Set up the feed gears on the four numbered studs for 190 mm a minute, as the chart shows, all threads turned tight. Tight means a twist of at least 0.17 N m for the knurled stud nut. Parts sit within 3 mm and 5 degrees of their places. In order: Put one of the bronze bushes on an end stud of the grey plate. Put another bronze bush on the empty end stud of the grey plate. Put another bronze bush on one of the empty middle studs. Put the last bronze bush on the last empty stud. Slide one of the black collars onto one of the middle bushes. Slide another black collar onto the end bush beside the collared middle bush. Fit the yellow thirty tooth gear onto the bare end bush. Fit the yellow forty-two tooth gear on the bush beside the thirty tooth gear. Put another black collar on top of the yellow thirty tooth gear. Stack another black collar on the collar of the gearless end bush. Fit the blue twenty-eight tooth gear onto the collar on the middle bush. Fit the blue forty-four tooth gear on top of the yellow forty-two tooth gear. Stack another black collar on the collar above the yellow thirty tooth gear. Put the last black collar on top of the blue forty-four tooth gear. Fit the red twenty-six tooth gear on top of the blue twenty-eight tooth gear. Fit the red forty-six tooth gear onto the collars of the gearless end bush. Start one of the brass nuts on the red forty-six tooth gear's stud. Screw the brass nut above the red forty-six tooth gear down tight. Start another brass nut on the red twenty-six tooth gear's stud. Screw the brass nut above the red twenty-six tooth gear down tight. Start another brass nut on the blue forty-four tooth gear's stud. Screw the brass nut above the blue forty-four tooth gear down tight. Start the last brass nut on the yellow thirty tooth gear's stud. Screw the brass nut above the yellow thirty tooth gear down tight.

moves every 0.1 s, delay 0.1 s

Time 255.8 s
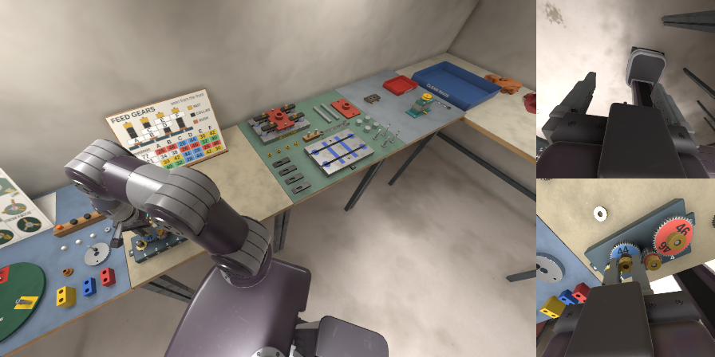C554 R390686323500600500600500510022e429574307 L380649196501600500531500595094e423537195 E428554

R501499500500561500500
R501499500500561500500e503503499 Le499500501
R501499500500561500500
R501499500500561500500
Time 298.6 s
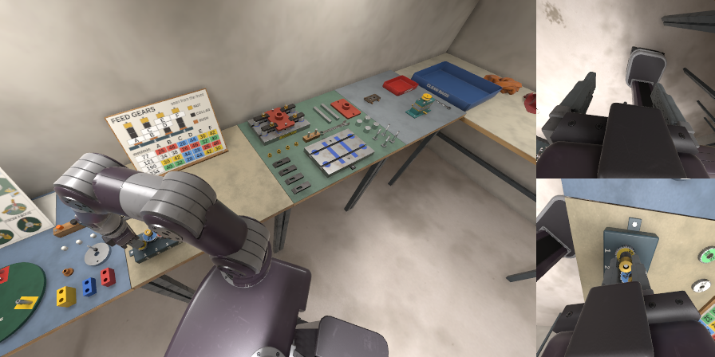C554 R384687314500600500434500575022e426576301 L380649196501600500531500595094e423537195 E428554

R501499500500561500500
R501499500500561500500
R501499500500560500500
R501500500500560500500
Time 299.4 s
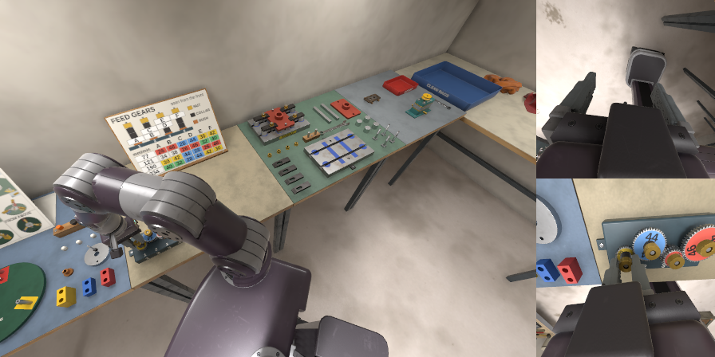C554 R384687314500600500586500550022e426576301 L380649196501600500531500595094e423537195 E428554

R501500499500561500500
R501500499500560500500
R501500499500560500500
R501500499500561500500
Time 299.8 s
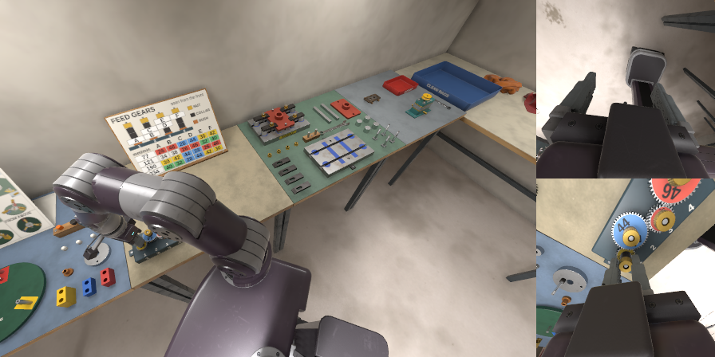C554 R384687314500600500597500476022e425576301 L380649196501600500531500595094e423537195 E428554

R500500499500561500500
R500500499500561501500
R500500499500557501500
R500500499500536501500
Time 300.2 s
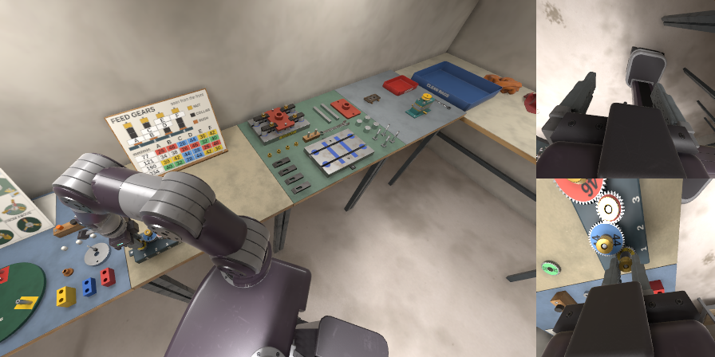C554 R384687314500600500533500406022e425576301 L380649196501600500531500595094e423537195 E428554

R500499500500514500500
hold
hold
R500499500500475501510
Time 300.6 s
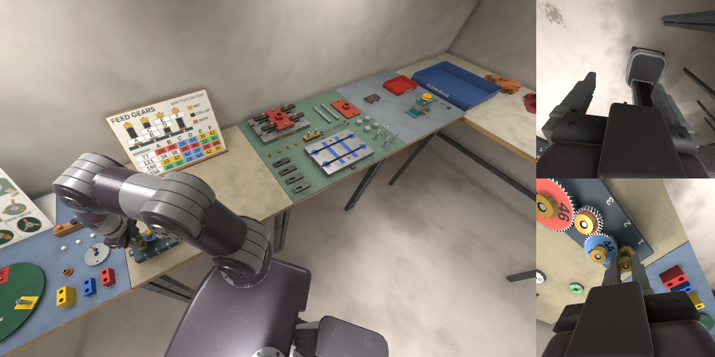C554 R384687314501600500501500400022e425576301 L380649196501600500531500595094e423537195 E428554

R500499500500450501506
R501500499500440500500
R502500500500440500500
R502499500500439500500
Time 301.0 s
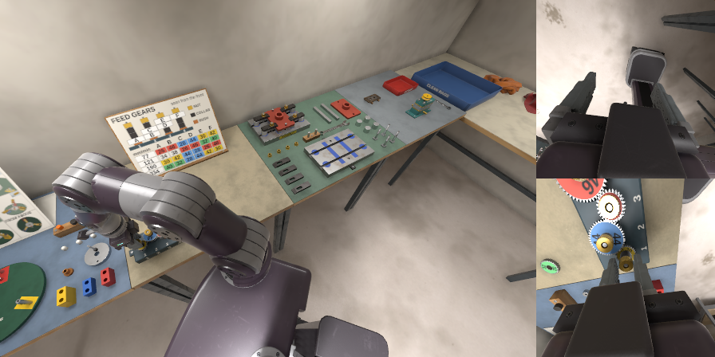C554 R384687314500600500554500416028e426576301 L380649196501600500531500595094e423537195 E428554

R501499500500439500500
R501499500500439500500
R501499500500439500500
R501499500500440500500
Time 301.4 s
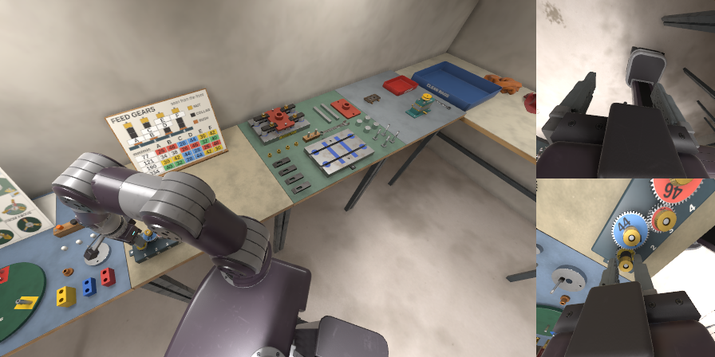C554 R384687314500600500599500488028e425575301 L380649196501600500531500595094e423537195 E428554

R501499500500440500500
R501499500500439500500
R501499500500439500500
R501500500500439500500
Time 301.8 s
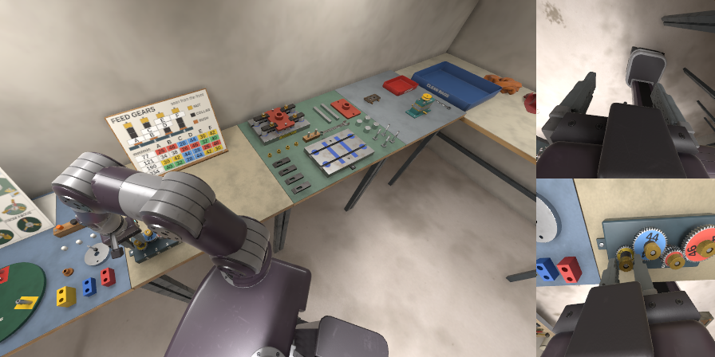C554 R384687314500600500580500560028e426575302 L380649196501600500531500595094e423537195 E428554

R501500500500439500500
R501499500500440500500
R501499500501440500500
R501499500501439501500
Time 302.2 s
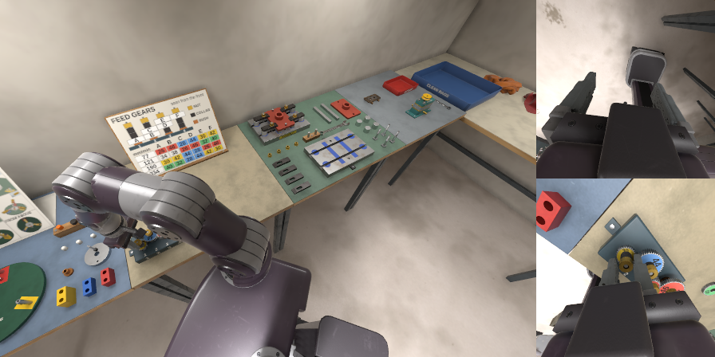C554 R384687314500600500493500600028e425575302 L380649196501600500531500595094e423537195 E428554

R501499500500439500500
R501499500500440500500
R501499500500440500500
R501499500500439500500
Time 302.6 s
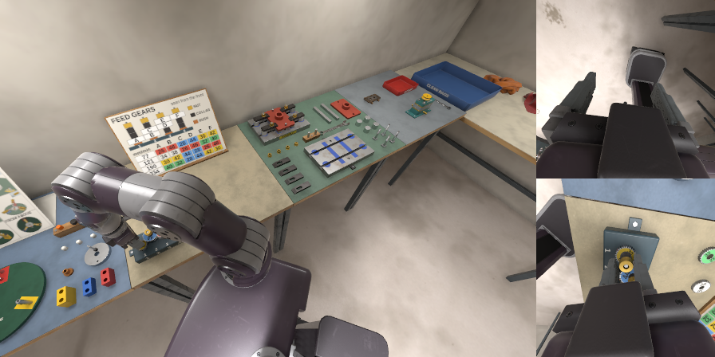C554 R384687314500600500419500558028e425575302 L380649196501600500531500595094e423537195 E428554

R501499500500439500500
R501499500500439501500
R501499500500448501472
R501499500500488500500
